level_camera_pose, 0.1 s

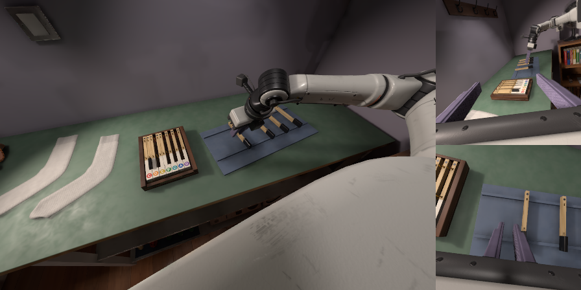R 72 397 398, -19 90 38, 90 0 44, 21. L -458 243 82, 71 12 70, 68 13 -72, 128. Base. Head -27 50. Camera 503, 0 77 64, 100 0 0
R518599350481590538590500544021 L385561271571512570568513428128 B500500500 E500500

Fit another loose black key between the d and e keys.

R529600353481591538589500545021
